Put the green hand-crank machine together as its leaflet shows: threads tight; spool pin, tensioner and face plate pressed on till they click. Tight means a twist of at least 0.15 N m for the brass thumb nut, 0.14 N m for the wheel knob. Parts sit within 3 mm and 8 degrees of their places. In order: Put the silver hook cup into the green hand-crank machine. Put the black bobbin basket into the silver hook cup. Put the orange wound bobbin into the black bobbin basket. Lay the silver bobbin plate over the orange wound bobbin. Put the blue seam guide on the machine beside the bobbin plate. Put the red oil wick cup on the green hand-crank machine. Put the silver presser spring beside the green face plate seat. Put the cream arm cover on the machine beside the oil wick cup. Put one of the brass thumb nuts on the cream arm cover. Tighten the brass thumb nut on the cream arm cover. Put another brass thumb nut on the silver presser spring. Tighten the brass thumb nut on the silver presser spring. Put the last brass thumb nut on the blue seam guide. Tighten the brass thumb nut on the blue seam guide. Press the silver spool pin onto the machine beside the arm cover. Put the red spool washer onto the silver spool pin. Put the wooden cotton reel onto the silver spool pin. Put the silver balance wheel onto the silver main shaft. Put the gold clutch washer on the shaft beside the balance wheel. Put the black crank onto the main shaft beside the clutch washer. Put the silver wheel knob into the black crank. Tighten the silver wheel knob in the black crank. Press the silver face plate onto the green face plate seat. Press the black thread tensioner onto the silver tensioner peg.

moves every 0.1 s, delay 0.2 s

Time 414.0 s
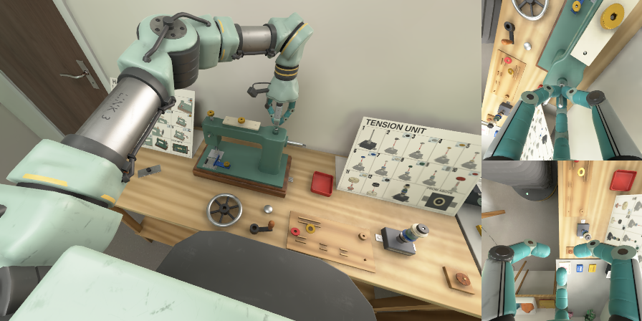C551 R602575272500600500574500568040t500472633i524514633m476514633e639528214 L530601372500600497431502573000t500507645i507496646m493496646e469535337 E516551

L498509499
L498510499
L498510499
hold
hold
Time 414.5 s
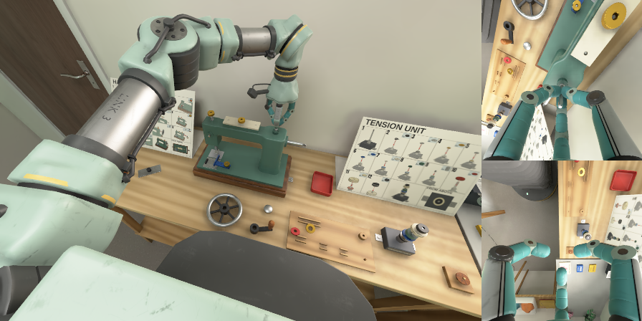C551 R602575272500600500574500568040t500472633i524514633m476514633e639528214 L530602372500600497431502573000t500507645i507496646m493496646e469536338 E516551

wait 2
L498504498
L498502498
L498501498
L498500498
L498499498t500487493i482510488m518509488
Lt500496498i494504497m507503497
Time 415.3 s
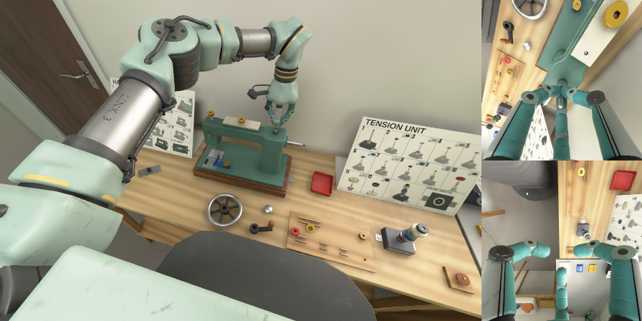C551 R602575272500600500574500568040t500472633i524514633m476514633e639528214 L530602372500600497431502573000t500507645i507496646m493496646e469536337 E516551

Lt500501500i501500500m499500500
Lt500502500i502499500m498499500
Lt500503499i502499499m498499499
Lt500503499i503498499m498498499
Lm498498500
hold
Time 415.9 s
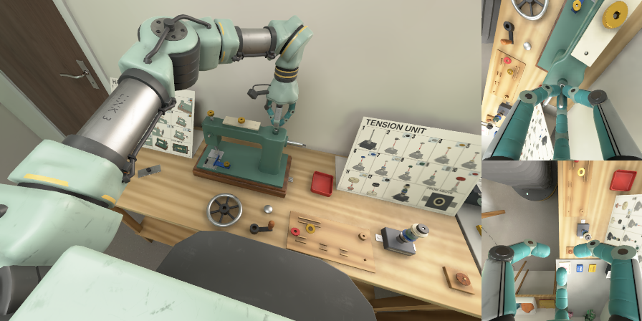C551 R602575272500600500574500568040t500472633i524514633m476514633e639528214 L530602371500600497431502573005t500510646i509495646m491495646e469536337 E516551

L498498499t500501501i502499501m498499501
L498496499t500502501
L498493499t500506501i505497501m495497500
L498484498t500514501i512493501m488493500
L498475498i511494500
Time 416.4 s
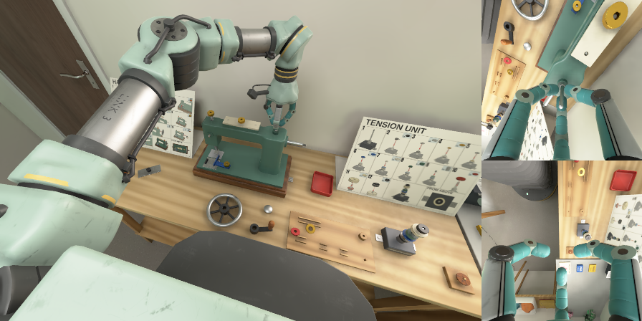C551 R602575272500600500574500568040t500472633i524514633m476514633e639528214 L530602371500600497431502573012t500514646i512493646m488493647e469536337 E516551

L499466498t500508500
L499462499
L499466498
L498474499
L498484499
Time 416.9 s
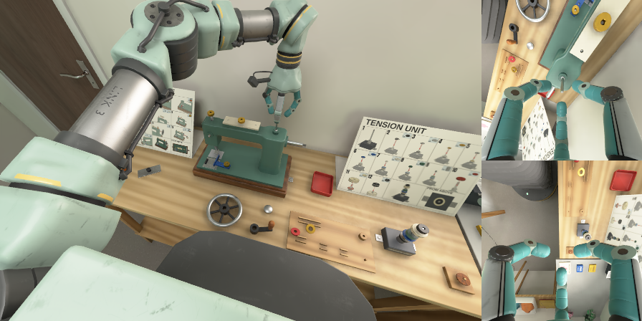C551 R602575272500600500574500568040t500472633i524514633m476514633e639528214 L530592371500600497431502573038t500527646i524486646m476486647e470530336 E516551

hold
hold
hold
hold
hold
hold
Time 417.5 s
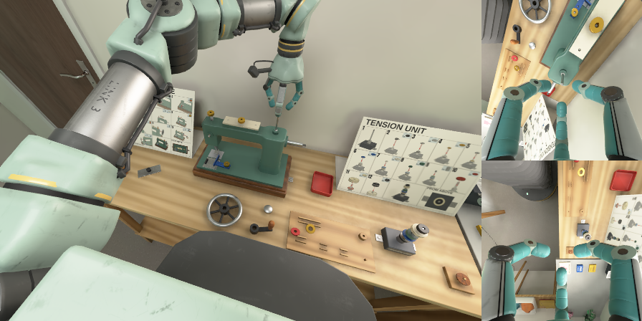C551 R602575272500600500574500568040t500472633i524514633m476514633e639528214 L530587371500600497431502573039t500528646i524486646m476486647e470527335 E516551

Lt500503501i503498501m497499501
Lt500516504i514492504m486492504
Lt500532504i530483504m470483504
Lt500542501i539477500m461477500
Lt500535497i533481496m467481496
Lt500522496
Lt500511497
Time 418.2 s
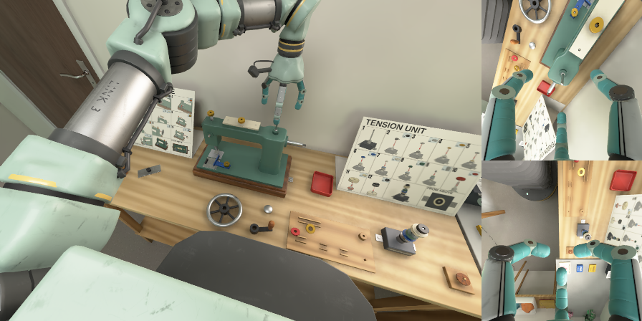C551 R602575272500600500574500568040t500472633i524514633m476514633e639528214 L530587371500600497431502573118t500567651i558466651m442466651e470527334 E516551

Lt500505498
hold
L498500495t500487500i493504500m507504500
L497503488i490506500m510506500
L495508475500501499500t500489499i491505499m509505499
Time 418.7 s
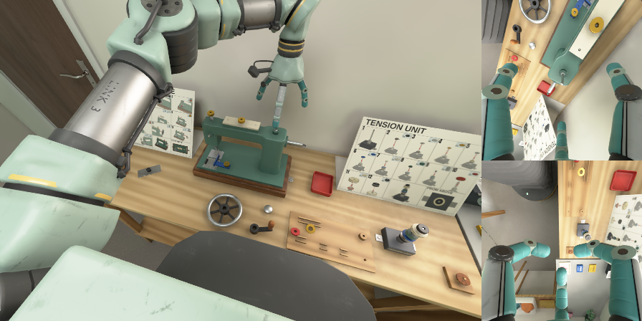C551 R602575272500600500574500568040t500472633i524514633m476514633e639528214 L530587371500600497431502573142t500582647i570459647m430459647e470527335 E516551

L493515459499502499500t500493499i491505499m508505499
L492523445498505499500t500495500i490506500m509505500
L493530437497510498500t500495500i490506500m510506500
L496536434496515497500t500495500i489506500m510506500
L500541436495518496500t500493500i490506500m510506500
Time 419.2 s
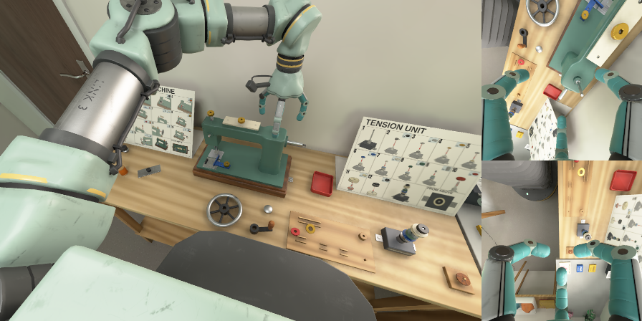C551 R602575272500600500574500568040t500472633i524514633m476514633e639528214 L529592359500600496434503575110t500565647i554469647m446469647e463527336 E516551

L504545439494520496500t500492500i490506500m510506500
L507550444494521496500t500492500i490506496m510506498
L511554448494521495500t500492500i490506492m510506493
L514557452494522495500t500492500i489506488m510506489
L517560457494521494500t500491499i490506490m511506489
